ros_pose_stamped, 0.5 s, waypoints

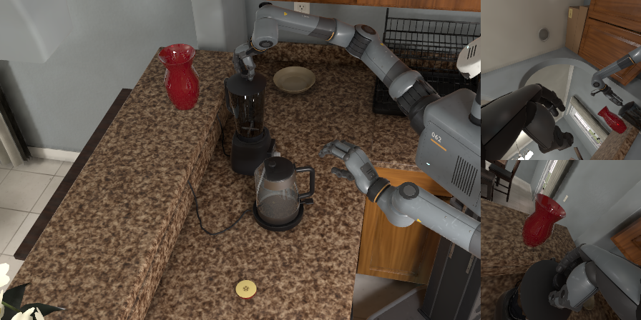R 379 -692 428, 0 -1 -100, 7 -100 1, 39, tips 17 19 124, 26 74 125, 6 75 124, -15 75 121. L 461 -108 519, 27 -86 -43, 0 45 -90, 43, tips 17 -17 124, 26 -77 125, 6 -77 125, -15 -77 121. Camera 1141 713 1540, -33 -65 -69, -86 51 -7
right_pose: {position: {x: 0.3793, y: -0.6923, z: 0.4278}, orientation: {x: 0.999, y: 0.035, z: 0.000, w: 0.005}}
right_gripper: {position: 0.0391}
right_thumb: {thumb_x: 0.0171, thumb_y: 0.0191, thumb_z: 0.1238}
right_index: {index_x: 0.0260, index_y: 0.0743, index_z: 0.1247}
right_middle: {middle_x: 0.0056, middle_y: 0.0751, middle_z: 0.1245}
right_ring: {ring_x: -0.0151, ring_y: 0.0748, ring_z: 0.1212}
left_pose: {position: {x: 0.4606, y: -0.1083, z: 0.5194}, orientation: {x: -0.071, y: 0.842, z: -0.522, w: 0.115}}
left_gripper: {position: 0.0432}
left_thumb: {thumb_x: 0.0167, thumb_y: -0.0170, thumb_z: 0.1235}
left_index: {index_x: 0.0263, index_y: -0.0767, index_z: 0.1246}
left_middle: {middle_x: 0.0056, middle_y: -0.0768, middle_z: 0.1246}
left_ring: {ring_x: -0.0153, ring_y: -0.0773, ring_z: 0.1211}

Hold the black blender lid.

right_pose: {position: {x: 0.3792, y: -0.6916, z: 0.4180}, orientation: {x: 0.999, y: 0.035, z: 0.001, w: 0.004}}
right_thumb: {thumb_x: 0.0171, thumb_y: 0.0188, thumb_z: 0.1239}
right_index: {index_x: 0.0260, index_y: 0.0746, index_z: 0.1239}
right_middle: {middle_x: 0.0056, middle_y: 0.0738, middle_z: 0.1246}
right_ring: {ring_x: -0.0154, ring_y: 0.0755, ring_z: 0.1212}
left_pose: {position: {x: 0.4606, y: -0.1079, z: 0.5196}, orientation: {x: -0.071, y: 0.842, z: -0.522, w: 0.115}}
left_gripper: {position: 0.0436}
left_thumb: {thumb_x: 0.0163, thumb_y: -0.0167, thumb_z: 0.1236}
left_index: {index_x: 0.0263, index_y: -0.0762, index_z: 0.1249}
left_middle: {middle_x: 0.0056, middle_y: -0.0770, middle_z: 0.1247}
left_ring: {ring_x: -0.0157, ring_y: -0.0774, ring_z: 0.1211}
